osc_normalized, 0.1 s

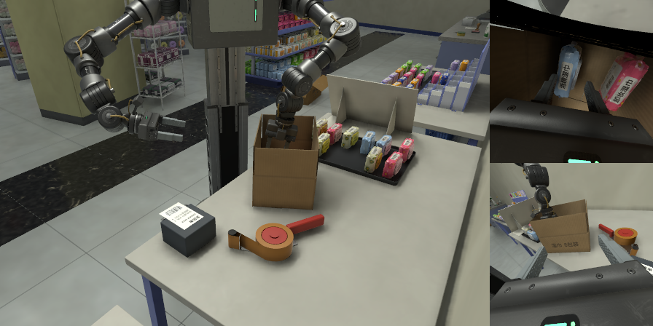R 524 -283 1047, 18 96 -21, 98 -18 0, 99. L 457 68 885, -7 -18 -98, 38 90 -19, 53. Base. Camera 1537 -342 1494, -84 23 -49, 26 97 0

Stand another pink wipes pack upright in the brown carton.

[0.000, 0.000, 0.000, 0.000, 0.000, 0.000, -0.79, 0.028, 0.027, 0.125, 0.000, 0.000, 0.000, 0.04, 0.000, 0.000, 0.000]
